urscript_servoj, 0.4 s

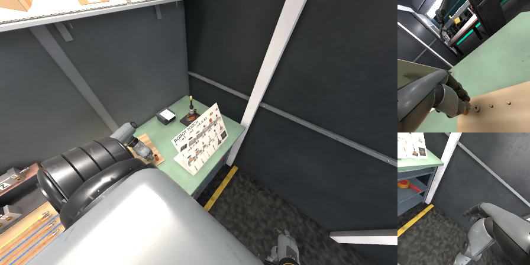R joints -48 17 -27 123 -22 -39 29, 287 -199 943, 0 1 -100, 100 0 0, 96, tips 17 -13 122, 29 106 123, 6 107 125, -18 107 121. L joints -19 44 17 63 90 -86 -130, 204 555 877, 10 -5 -99, -19 98 -6, 0, tips 17 -38 124, 24 -52 125, 6 -56 125, -13 -42 57. Torso joints 906. Base. Head 40 52. Camera 108 49 1655, 48 40 -78, 64 -77 0
servoj([-0.8338, 0.2897, -0.4769, 2.1424, -0.3771, -0.6750, 0.5135]) # right
rq_move(0) # right
set_thumb([0.017, -0.013, 0.122]) # right
set_index([0.029, 0.106, 0.123]) # right
set_middle([0.006, 0.107, 0.125]) # right
set_ring([-0.018, 0.107, 0.121]) # right
servoj([-0.3397, 0.7651, 0.3001, 1.0950, 1.5789, -1.4965, -2.2655]) # left
rq_move(255) # left
set_thumb([0.017, -0.038, 0.124]) # left
set_index([0.024, -0.052, 0.125]) # left
set_middle([0.006, -0.056, 0.125]) # left
set_ring([-0.013, -0.042, 0.057]) # left
set_torso([0.906])
set_base([0.000, 0.000, 0.0000])
set_head([0.6984, 0.9002])

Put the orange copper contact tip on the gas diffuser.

servoj([-0.8352, 0.2904, -0.4763, 2.1428, -0.3767, -0.6731, 0.5137]) # right
set_index([0.029, 0.106, 0.124]) # right
servoj([-0.3874, 0.7782, 0.3433, 1.1881, 1.6020, -1.5063, -2.1827]) # left
set_thumb([0.018, -0.047, 0.121]) # left
set_index([0.023, -0.047, 0.123]) # left
set_middle([0.006, -0.051, 0.123]) # left
set_ring([-0.013, -0.041, 0.057]) # left
set_base([0.000, 0.000, 0.0001])
